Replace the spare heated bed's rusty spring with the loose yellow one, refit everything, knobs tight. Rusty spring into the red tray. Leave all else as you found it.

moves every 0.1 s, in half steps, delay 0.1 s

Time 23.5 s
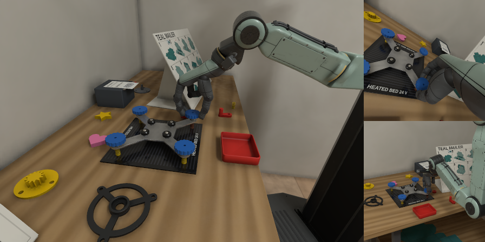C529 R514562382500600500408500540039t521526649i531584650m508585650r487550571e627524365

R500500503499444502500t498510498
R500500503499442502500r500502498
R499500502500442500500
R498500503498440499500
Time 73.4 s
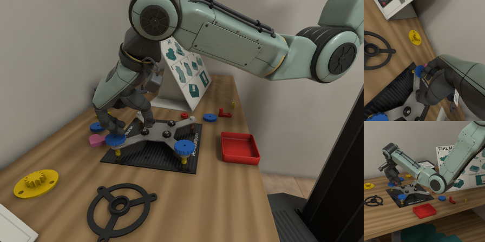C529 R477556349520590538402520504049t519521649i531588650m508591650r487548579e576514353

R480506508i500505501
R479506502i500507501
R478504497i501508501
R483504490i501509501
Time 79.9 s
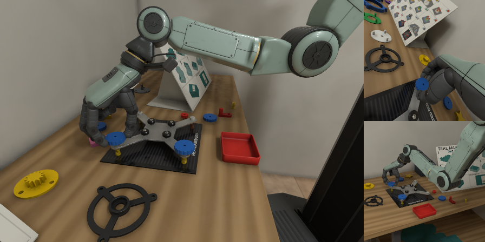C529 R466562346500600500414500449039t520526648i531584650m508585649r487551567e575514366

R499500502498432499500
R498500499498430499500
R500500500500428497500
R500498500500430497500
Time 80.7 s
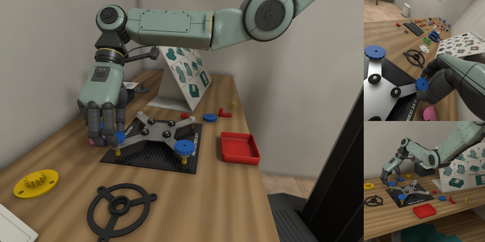C529 R466561346499600500491500400039t520527648i531585650m508585649r487551567e550497371

hold
hold
R500490500500508500500
R498480499500516500500
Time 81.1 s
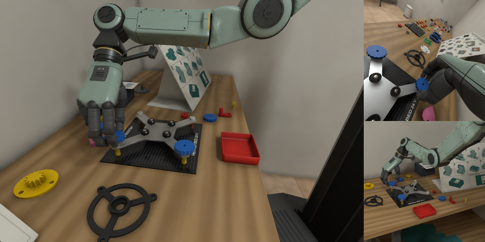C529 R466561346500600500492500400039t519527648i531584650m508585649r487551567e549496371

R490474497500530500500
R478472497500544500500
R459474493500556500500
R441480490500566500500
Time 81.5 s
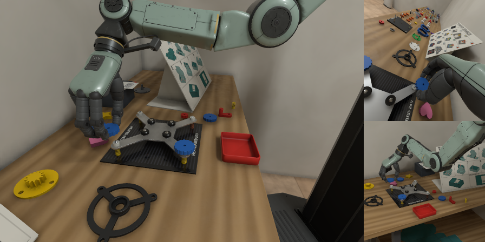C529 R462555345500600500465500406039t519527648i531584650m508585649r487551567e553500370

R425490488500572500500
R418498488500572500500
R428506488500568503500
R443514491500566503500
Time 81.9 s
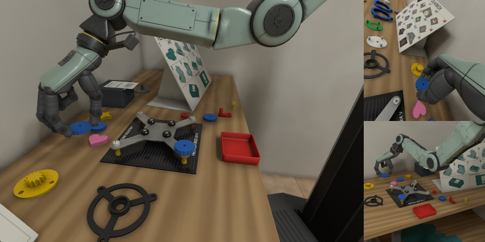C529 R446553343502600500422501437039t519527648i531584650m508585649r487551567e552499367

R460524494500562503500t500518496m499492498
R475530497502558504500
R487538498503556502500
R494544498502552501500
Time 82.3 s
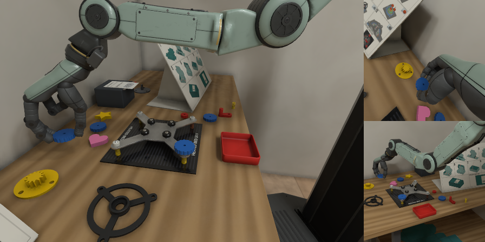C529 R439558342501600499404501474039t519527648i531585650m508585650r487551567e552499361

R498548499502548501500
R500546500502536501500
R501538498502522501500
R503528500
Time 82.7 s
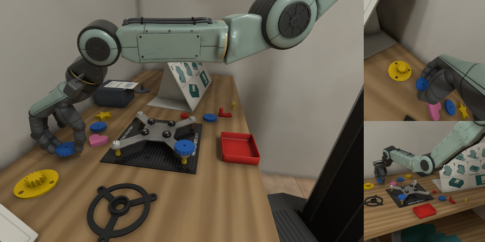C529 R438568341500600499401500510039t518527648i530585650m507585650r487551567e553499356

R503520500t501515497i500494499r500501500
R502514501t501512498i500495499m501494498
R500510500
hold
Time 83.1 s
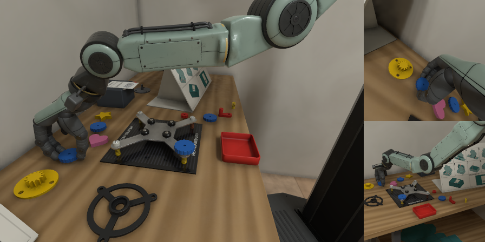C529 R438573341500600500401500512039t518527648i531585650m508585650r487552567e552498355

hold
Rt502512498
Rt501506499i500498499m500497499
Rt500499500i500501500m499500500
Rm500501500
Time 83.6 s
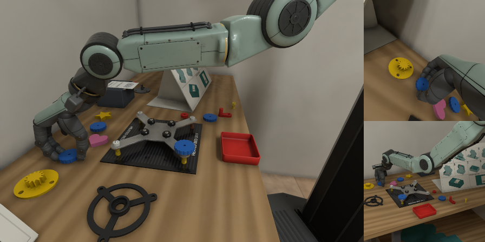C529 R438573341500600500401500512040t518526648i531585650m508586650r487552567e552498355

Rt500499500
Rt500499500i500501500m501501500
R500500500t500498500i500502500m500502500
R500492500500504500500t500494500i500506500m500506500r500499501
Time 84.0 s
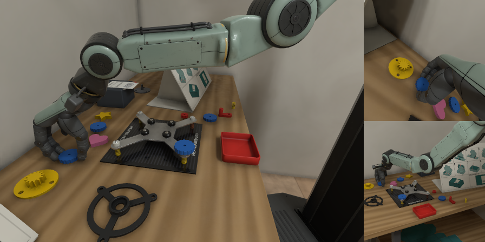C529 R438573341500600500401500512043t518525648i531586650m509587650r487552567e552498355

R500482500500508500500t501491500i500508500m500509500r500498506
R500468500500514500500t501494500m500506500r500496508
R500456500500518500500t501498500i499503500r500498509
R502446501501522498500r500499506
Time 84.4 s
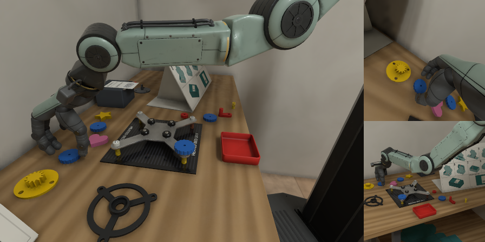C529 R438568341500600499402500520059t519517648i531594650m508595650r487549574e553499355

R507442500501526498500r500500504
R521446498500530500500
R541458497501530498500r500500502
R564474499501530498500
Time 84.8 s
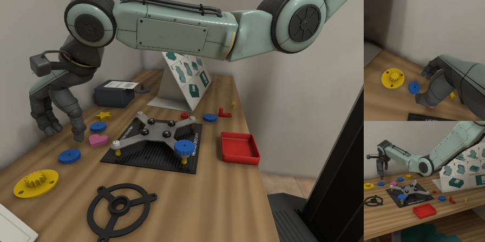C529 R442556341500600499408500540058t519518648i530594650m508595650r487548579e555500352

R583486498501532498500
R597496498501532498500
R604498495501532498500
R607502498501532498500
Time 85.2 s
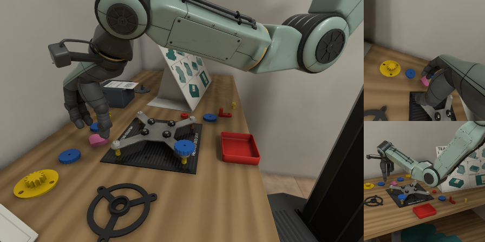C529 R457553341499600499419500558058t519518648i530594650m508595650r487548580e567508351

R607502498501532498500
R607504498501532496500
R606502497501532496500
R604502495501532496500
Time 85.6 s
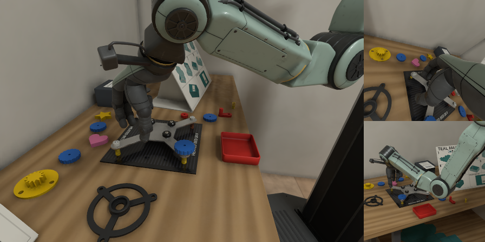C529 R484553341499600500438500578058t519518648i530594650m508595650r487548580e582516351

R598504496500530497500
R586506497501526498500
R567508499502520497500
R543508499501514496500
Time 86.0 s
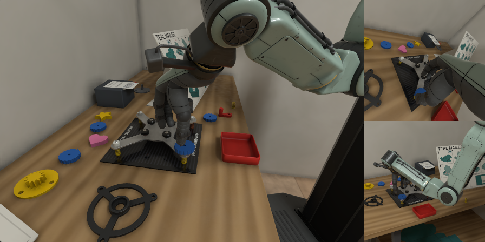C529 R504553340499600500456499590058t519518648i530594650m508595650r487548580e594520352

R524508500500508497500
R511504498
hold
R500500500
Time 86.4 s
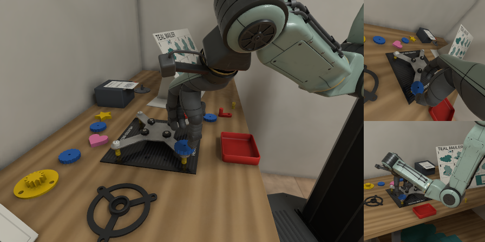C529 R508554340499600500461500592058t519518648i530594650m508595650r487548580e597521353

hold
hold
hold
hold
R500504500500502500500t500503500i500497500m500497500
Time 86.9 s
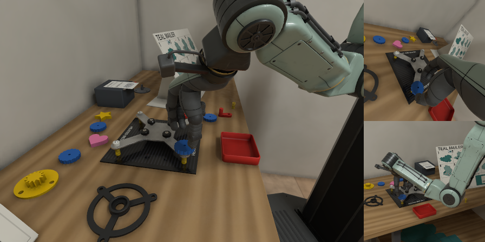C529 R508554340500600500460500592058t519518648i530594650m508595650r487548580e597521353

R500512500500504500500i500499500m500498500
R500518497500504500500t501509499i500496500m500496499r500500497
R500522497500504500500t500501500i500498500m500498500r499500500
R500524500t500505500i500496500m500496500r500500499
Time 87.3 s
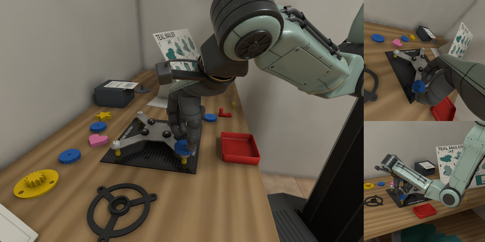C529 R508557340500600500463500593050t520523648i530592650m508592649r487549578e597521353

R500524500500502500500t499497501i501500500m500500501r500500502
R500520500i500501500
R500512500r500500501
Rt500499500
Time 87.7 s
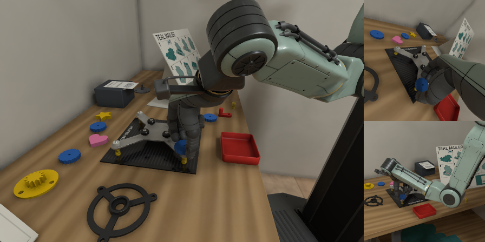C529 R508562340500600500464500593050t519522649i531591650m508591650r487548580e597521353

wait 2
Rt500504500i500497500m500496500
R500500500500498500500t500505500i500495500m500494500
R500500500500494500500t500505500
R500500500500486500500t500500499i500496500m500496500
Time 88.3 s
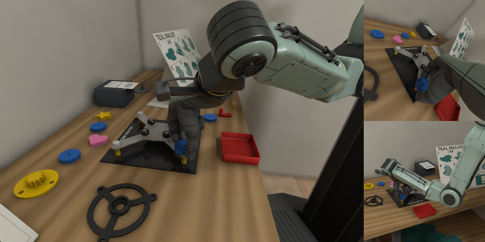C529 R508562340500600500464500593046t519524649i530589650m508588650r486548580e598521353

R500500500500458500500t500504499i500499500m500498499r500500499
R502500501500430500500t501511498i500497499m500495498r500500497
R502500501499420502500t501519497i499494499m500492497r500500496
R502500501499422502500t501519496i499493498
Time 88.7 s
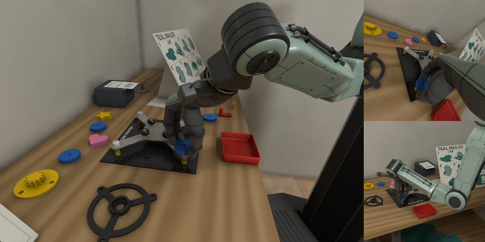C529 R508562340501600500437500578041t520525648i530586650m508586650r486549579e605523358

R499500502499426502500t500519496i499492498m500490497r500500497
R499500502499432502500r500500497
R499498502499438502500r500500497
R499500502499440502500r500501497
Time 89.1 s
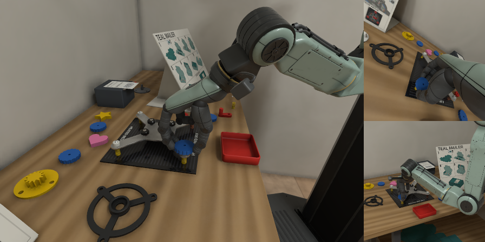C529 R509562340501600500405500532039t521527648i530585649m508585650r487549575e617525364

R499500502499442502500t499519496r500501497
R497498500500442500500
R497500500500442500500r500501497
R499500502497442500500
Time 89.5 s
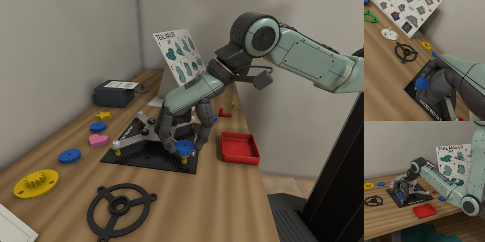C529 R509562340500600501400500493039t520527648i530585649m508585650r486550571e619525366

R499498502497440500500
R497500500498438499500r500501498
R497500500500436500500
R497498500500432500500
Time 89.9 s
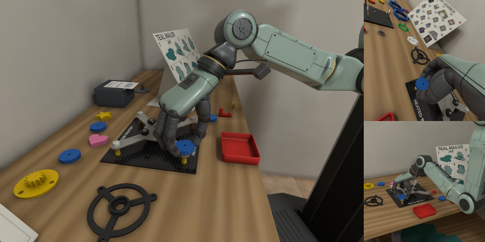C529 R509562340500600500417500445039t520527649i530585649m508585650r486551568e614525365

R497500500498430499500
R497500500498424499500
R497500500498416499500
R497500500500410497500
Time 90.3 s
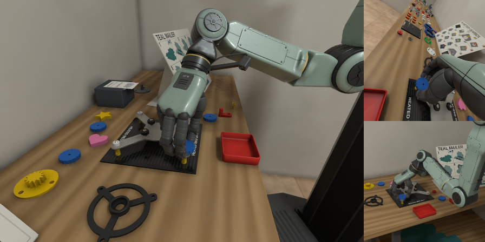C529 R509562340499600501457500410039t520527649i530585649m508585650r486551567e601523366

R497500500500408497500
R498498499500416497500
R498498499500448497500
hold
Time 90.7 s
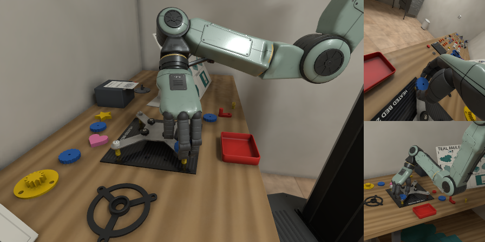C529 R509562340499600500522501402039t520527649i530585649m509585650r486551567e582517367

hold
R500498500498500499500
hold
hold
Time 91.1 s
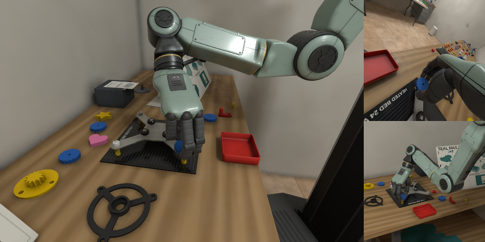C529 R509562340500600500530500404039t520527649i530585649m509585650r486551567e579516366

Rt499513497i500495499m500493498
Rt500504500i500498500m500498500
Rt500499500i500501500m500501500
R498496499500504500500
R498488499500532500500i500501500m500501500
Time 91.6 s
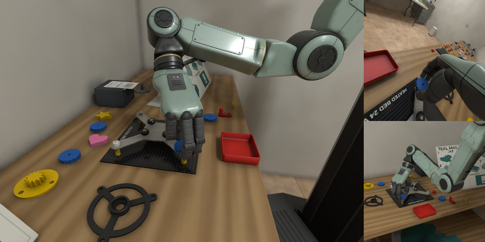C529 R508562340500600500530500404041t520526649i531585649m509586650r486551567e579516366

R500480500502562501500t500500499i500501500m500501500
R506478502508578506500t500497500i500504500m500504500
R507480500514582508500t500495500m500504500r500499503
R508488499522578511500t500496500r500498507
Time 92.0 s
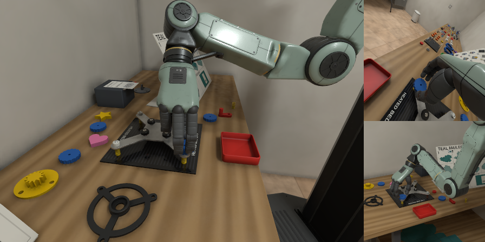C529 R508559340499600503490503401044t520525648i531588649m509588650r486551567e590520367

R507494500528570512500m500502500r500497508
R507494500528564512500r500498508
R506494502528562512500i500501501r500499506
R506496502526560511500
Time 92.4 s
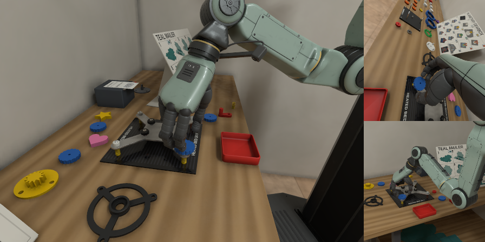C529 R510556341498598522439516423051t520521648i531590649m509591650r487548576e606524364

R506496502526558511500
R503496502526556511500
R502502501519538508500
R501508498
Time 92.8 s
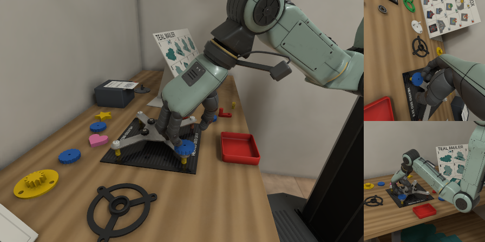C529 R511555343504592540410521461052t520521648i531591650m509592650r487548579e610524362

R500510500503502500500
R500508500
R503508495
R509508487i500501500
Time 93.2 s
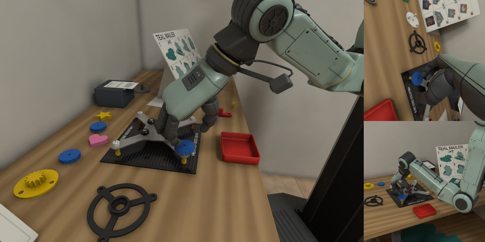C529 R511556342505590543407520468051t520521648i531591650m509592650r487548579e610524362

R515506486
R518506488
R522506493
R524506500i502502500
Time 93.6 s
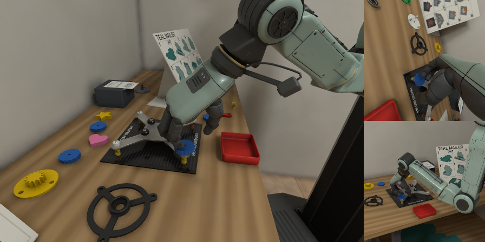C529 R513556340504590543407520468051t520521648i530590650m509592650r487548579e611524362

R523506506
R521506512
R517506517
R512508521
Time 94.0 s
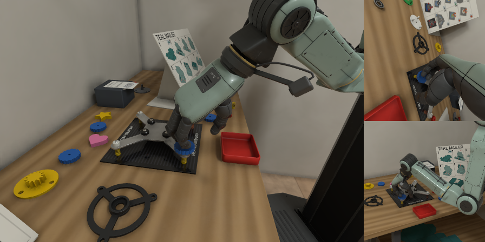C529 R518556341504590543407519468052t520521648i531593650m509592650r487548579e615525364

R504508522
R498508523i500500501
R498506516
R501506508
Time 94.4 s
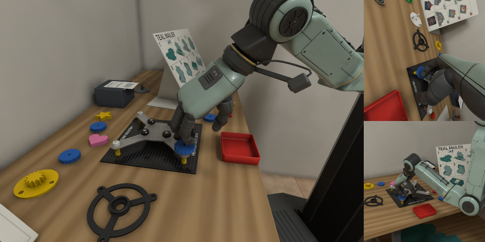C529 R519556344504590543407520468051t520521648i531590649m509592650r487548579e617525365

hold
Ri500502500
Ri500502500
R496508509i500503500
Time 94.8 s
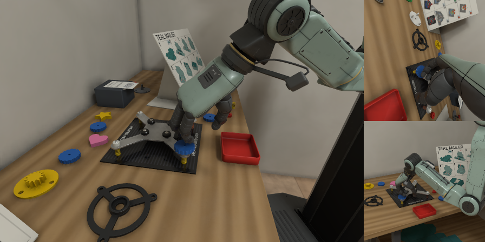C529 R518556346504590543407520468051t520521648i531590650m509592650r487548579e617525365

R488506514
R484506513
R480506508
R479506502i500505501
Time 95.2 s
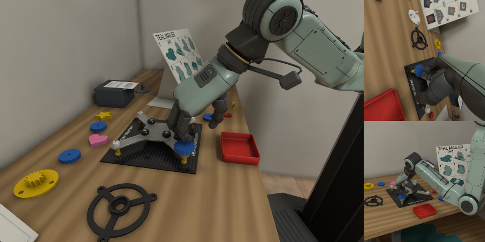C529 R517556347505590543408520468051t520521648i531589650m509592650r487548579e616525364

R479506495
R481504489i500507501
R484504484i501508501
R491506481
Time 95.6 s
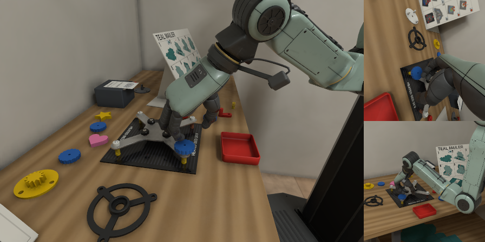C529 R512556347505590543407520468050t520521648i530589650m509592650r487548579e612524363

R496506478i502508501
R503506478
R508506479
R513506482i502507500
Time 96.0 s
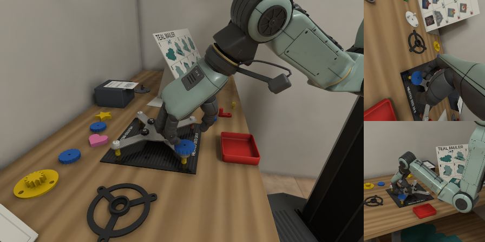C529 R511556343505590543407520468051t520521648i530591650m509592650r487548579e610524362

R516506487
R520506492i503506500
R522506496
R523506502
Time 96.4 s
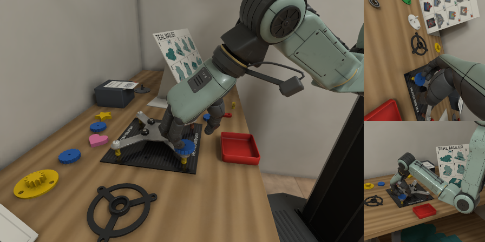C529 R514556340504590543407520468053t520521648i530593650m509592650r487548579e612524362

R521508508i502502501
R520508514
R515508520i501498501
R507510525i500497500
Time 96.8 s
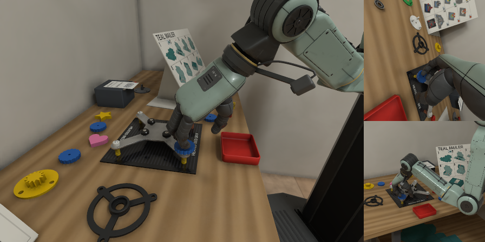C529 R518555341504590543407519468055t520521648i532597650m509592650r487548579e616525364

R500510527i499497500
R494510525
R489508522i499501500
R484506516
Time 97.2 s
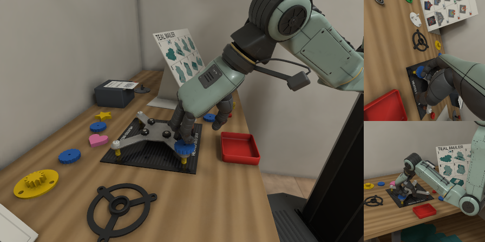C529 R518556346504590542407520467051t520521648i532590650m509592650r487548579e617525365

R480506511
R479506505i500504501
R480506498i500505501
R481504492i500506501
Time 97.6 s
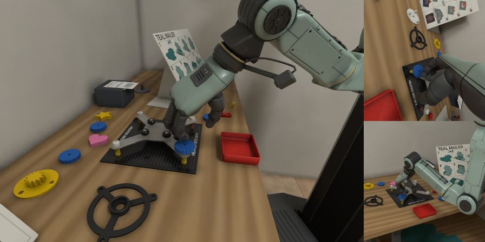C529 R514556348505590543407520468050t520521648i531588649m509592650r487548579e614525364

R483504486i500507501
R487504481i501508501
R493506478
R501506478i502508501
